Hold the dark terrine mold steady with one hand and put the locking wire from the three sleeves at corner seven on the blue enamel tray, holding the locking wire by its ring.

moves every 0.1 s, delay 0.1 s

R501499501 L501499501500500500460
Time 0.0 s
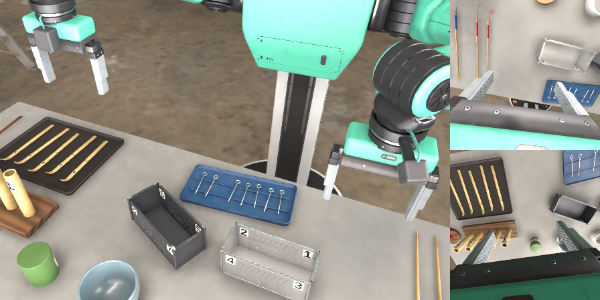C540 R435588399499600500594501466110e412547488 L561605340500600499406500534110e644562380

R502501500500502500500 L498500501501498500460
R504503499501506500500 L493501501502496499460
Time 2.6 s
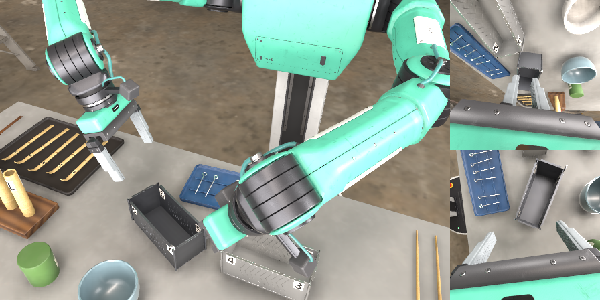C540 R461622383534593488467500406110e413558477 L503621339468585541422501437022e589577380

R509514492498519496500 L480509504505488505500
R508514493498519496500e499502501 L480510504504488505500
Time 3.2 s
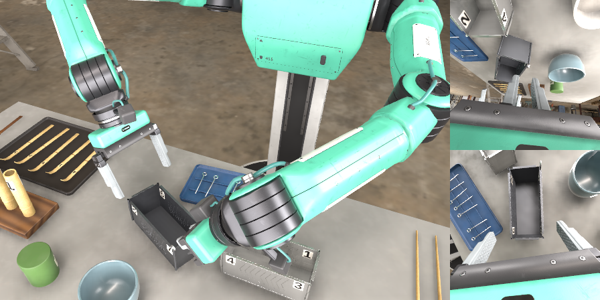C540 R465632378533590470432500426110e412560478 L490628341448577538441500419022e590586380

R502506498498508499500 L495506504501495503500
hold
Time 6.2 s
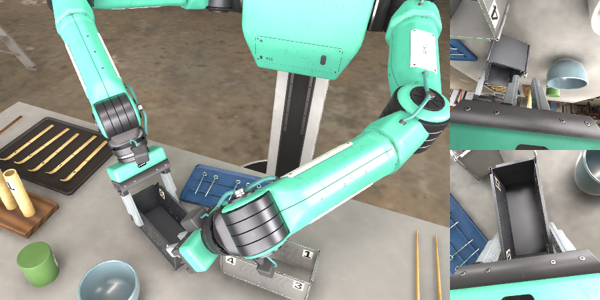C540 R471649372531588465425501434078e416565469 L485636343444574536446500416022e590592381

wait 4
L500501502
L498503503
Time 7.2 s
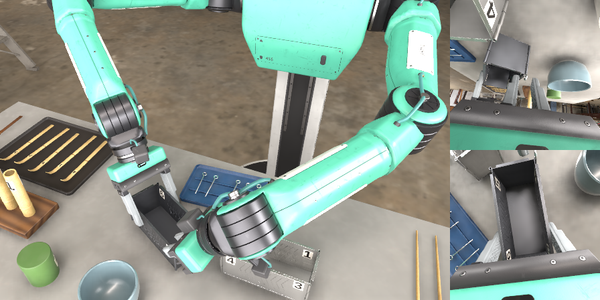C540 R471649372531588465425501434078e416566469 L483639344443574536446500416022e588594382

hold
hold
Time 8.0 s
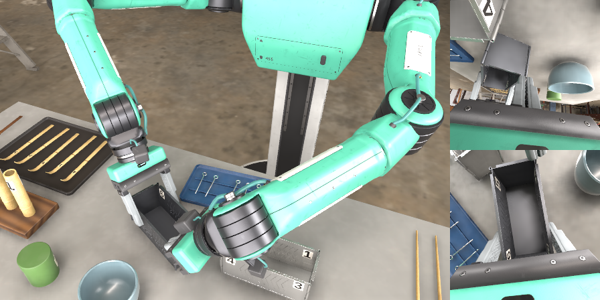C540 R471649372531588465425501434078e416566469 L482640345443574536447501415002e587594382

L501493501
L501486501
L502477501
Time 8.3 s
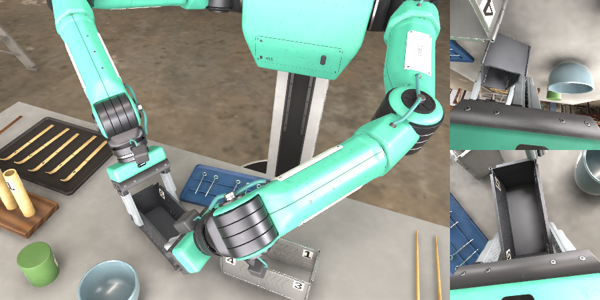C540 R471649372531588465425501434078e416566469 L482640345443574536447501415002e587594382

L502472501
R502499500 L502469501
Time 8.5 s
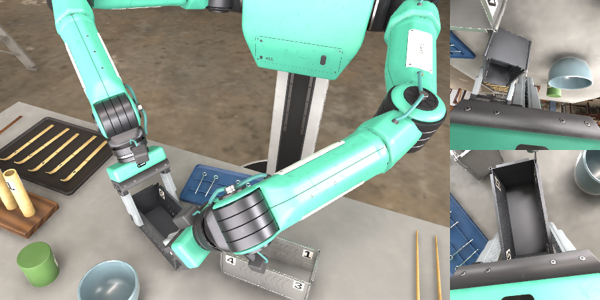C540 R471649372531588465425501434078e416565469 L482636345443574536447500415002e588592382

L502469502
L503469504499502499500
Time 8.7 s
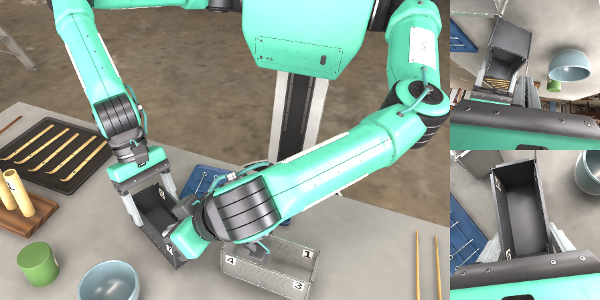C540 R471649372531588465425501434078e416566469 L482629345443574536447501415002e588589381

L505471507498504497500
L508478514495508493500e494478501
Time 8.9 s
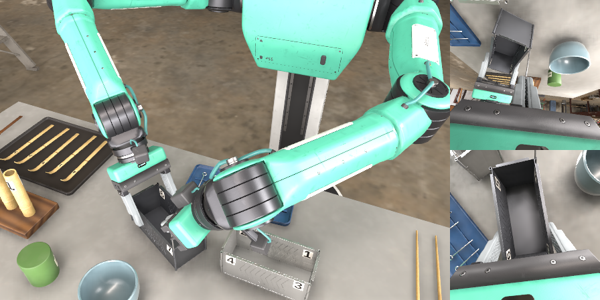C540 R471649372531588465425501434078e416566469 L482623345444575536446500416002e589585381

L512488520492511490500e496478500
L514495523491512489500
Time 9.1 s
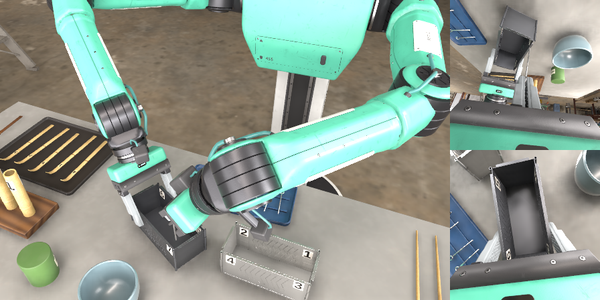C540 R471649372531588465425501434078e416566469 L483618348449578536442500419002e588581380

L515498524491512489500
L515501524490513489500
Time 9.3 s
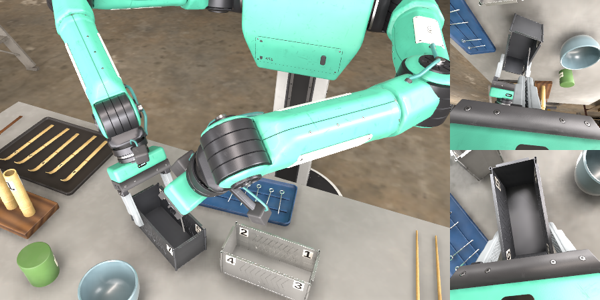C540 R471649372531588465425501434078e416566469 L486617353459584535435500424002e589576380

L514501524489513490500
L514502524489513491500
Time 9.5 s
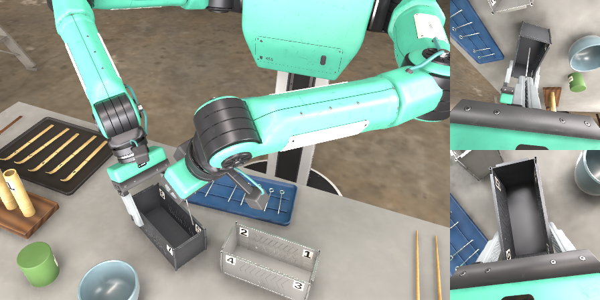C540 R471649372531588465425501434078e416566469 L489618357469590532429500430002e590573380

L515502524489513491500
L515503524488513491500
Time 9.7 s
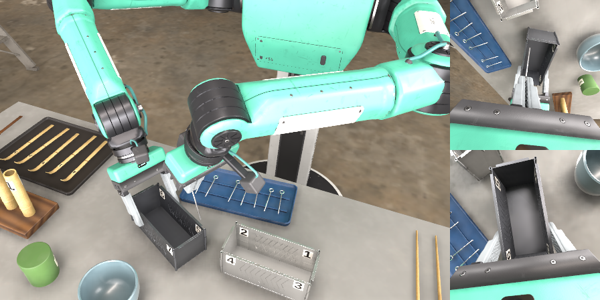C540 R471649372531588465425501434078e416566469 L491618362478594527422500437002e591571380

L515503524488512492500
L515504524488512493500
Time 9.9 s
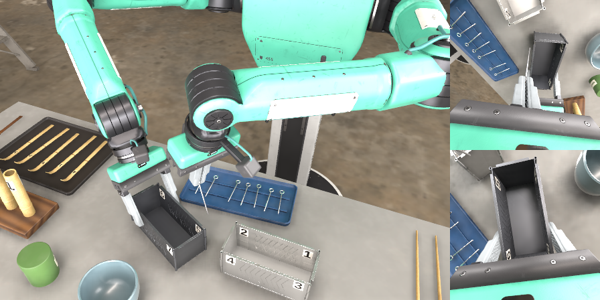C540 R471649372531588465425501434078e416566469 L494619367487597520417500444002e591568380

L514504523488512494500
L513505524487513494500
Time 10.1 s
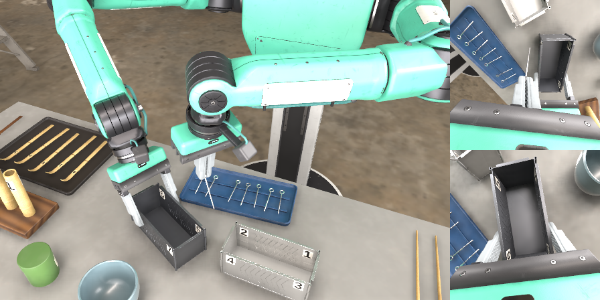C540 R471649372531588465425501434078e416566469 L497620372493599512412500452002e592565380

L512506523487513494500
L512509523487512495500
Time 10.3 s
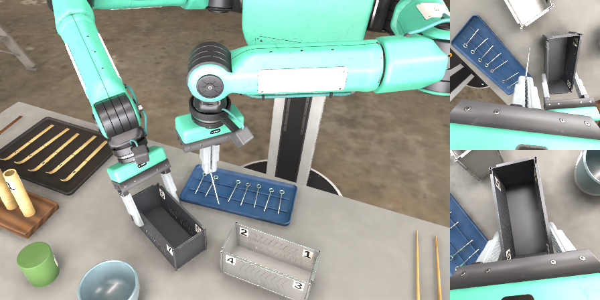C540 R471649372531588465425501434078e416566469 L499621377498600503408500460002e593562380

L511510523486512496500
L510511522486512497500
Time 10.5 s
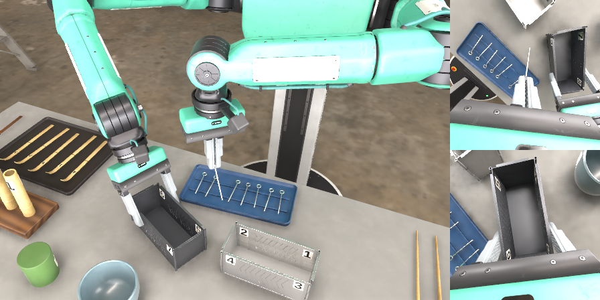C540 R471649372531588465425501434078e416566469 L501623382502600494405500469002e592560381

L509513522486513497500e491489505
L508515521486512498500
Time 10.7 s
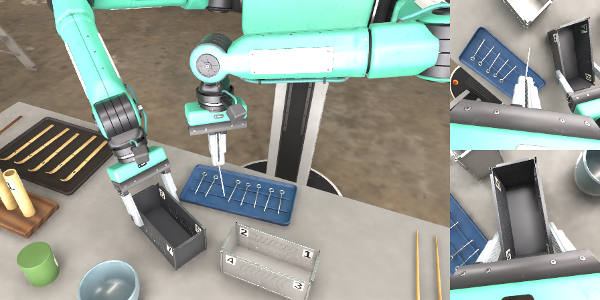C540 R471649372531588465425501434078e416566469 L503626386504598483403500477002e592557382

L506516520486512498500
L506517519486512499500
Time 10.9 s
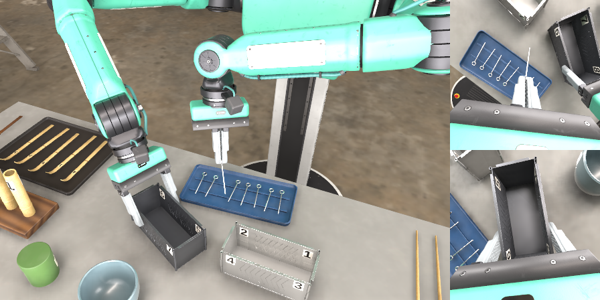C540 R471649372531588465425501434078e416565469 L504629391504596472401500486002e590555383

L505518518486513500500
L504519517486512501500
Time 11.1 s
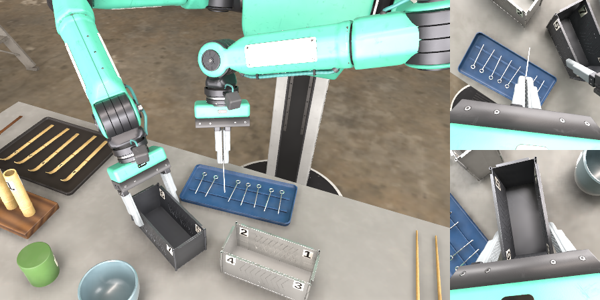C540 R471649372531588465425501434078e416566469 L505633395502593462400500495002e587554384

L502520516486512501500
L501521515485512501500
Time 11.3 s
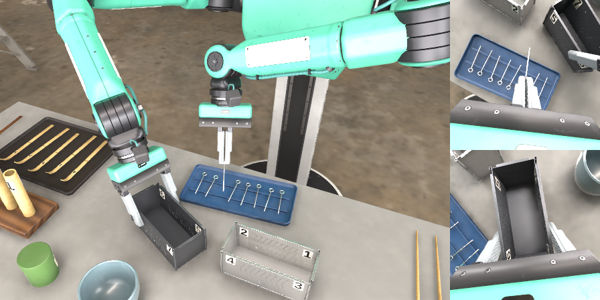C540 R471649372531588465425501434078e416566469 L506637398498588453400499504002e584553385

L501522514485513502500
L501522514486513503500
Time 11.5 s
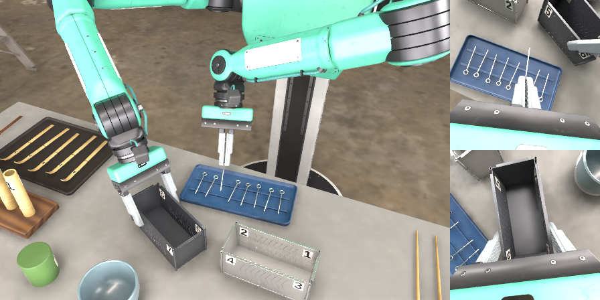C540 R471649372531588465425501434078e416566469 L506641401493583444401500513002e579554387

L501520514487512504500
L500516512492507503500
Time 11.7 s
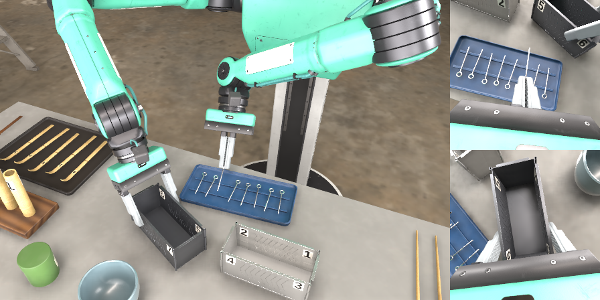C540 R471649372531588465425501434078e416566469 L506646404485576437403500523002e574555389

L500512509496503501500
L501507505499501500500
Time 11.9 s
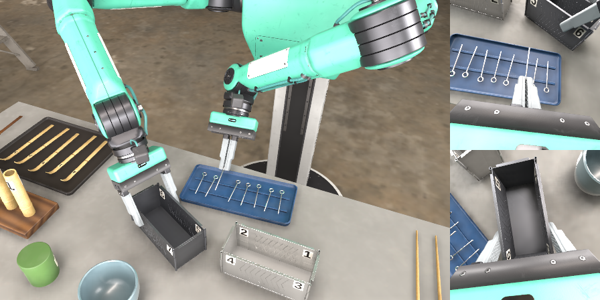C540 R471649372531588465425501434078e416566469 L505650407480571433404499529002e570558391

hold
hold
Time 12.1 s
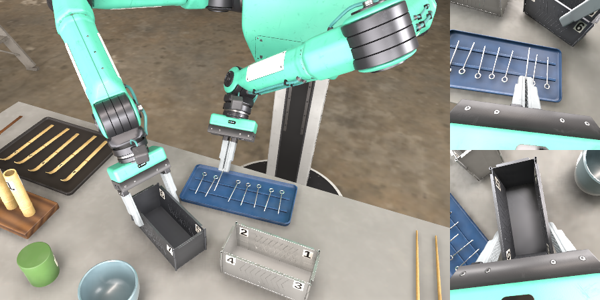C540 R471649372531588465425501434078e416566469 L505652408479571432404500529002e569559391

hold
hold
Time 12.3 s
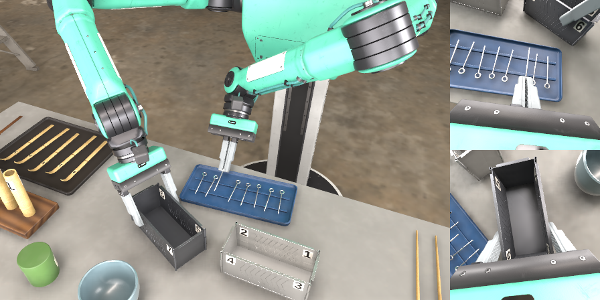C540 R471649372531588465425501434078e416566469 L505652408479571433404500530002e569559391

hold
L501499500
L500499499
hold
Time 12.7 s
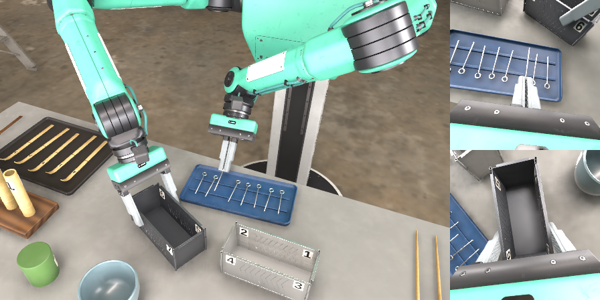C540 R471649372531588465425501434078e416566469 L505652408479571433404500530002e569559391

L501500500
hold
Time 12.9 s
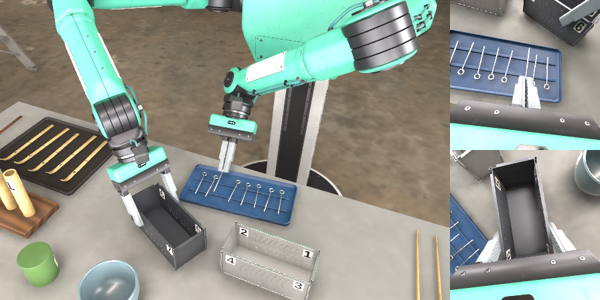C540 R471649372531588465425501434078e416566469 L505652407479571433404500529002e569559391

hold
L503501500502500499500
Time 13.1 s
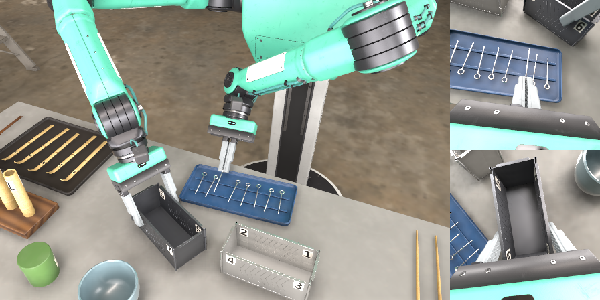C540 R471649372531588465425501434078e416566469 L505652407479571433404500529002e569559391

L505503500505500499500
L506507499505499499500
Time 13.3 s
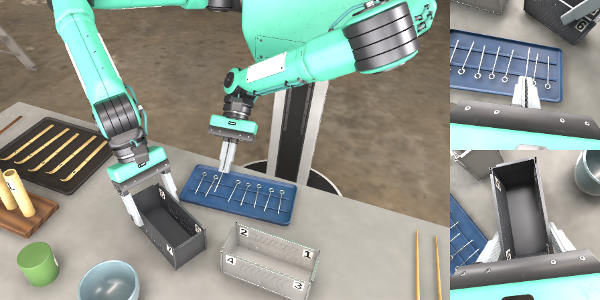C540 R471649372531588465425501434078e416566469 L506653407480572434404500529002e569559391

L505509499504499499500
L503509500502500499500
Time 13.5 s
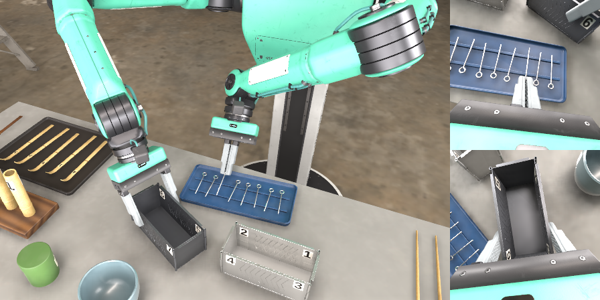C540 R471649372531588465425501434078e416566469 L507655407481575436404500529002e571560390

L502506500
L502503501
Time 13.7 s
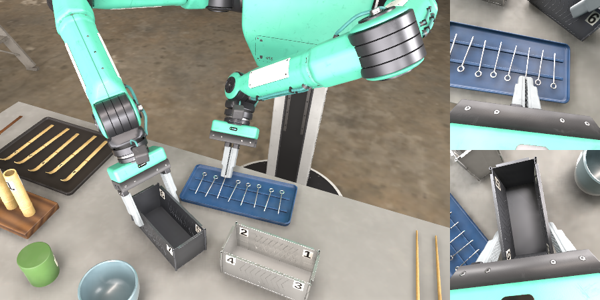C540 R471649372531588465425501434078e416566469 L507656407481576437404500529002e572561389

hold
hold
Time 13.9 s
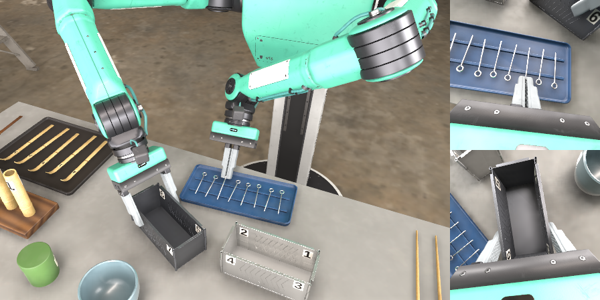C540 R471649372531588465425501434078e416566469 L507657407481575437404500529002e571562389

hold
R501499501500500501524 L501500500500500500511
hold
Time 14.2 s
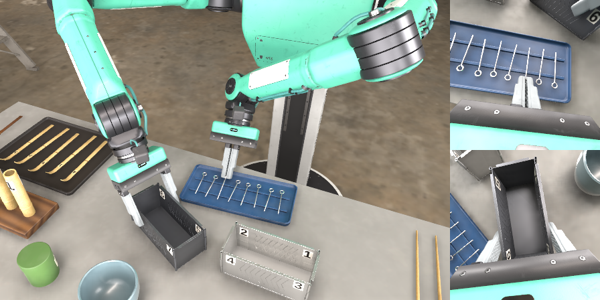C540 R471649372531588465425501434078e416566469 L507657407481575437404500529002e571562389

hold
hold
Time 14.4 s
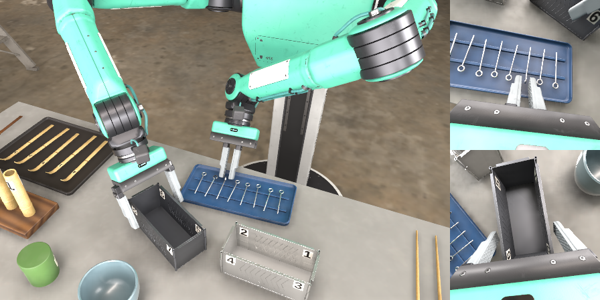C540 R471649372531588465425500434102e416565469 L507657407481575437404500529013e571562389

R501497501 L501498501
R498491504 L501492501
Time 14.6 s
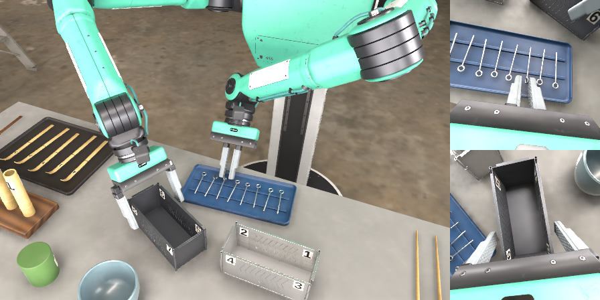C540 R471649372531589465425500434102e416565469 L507657407481575437404500529013e571562389

R495482507 L501484501
R493472510 L502474503
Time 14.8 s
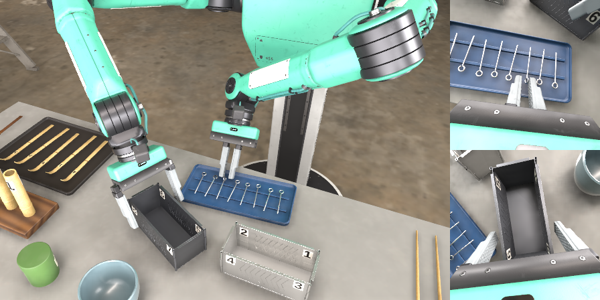C540 R471647372531589465425500434102e416565470 L507656407481576437404500529013e572561389

R492463512 L503466506
R493459511 L504463508
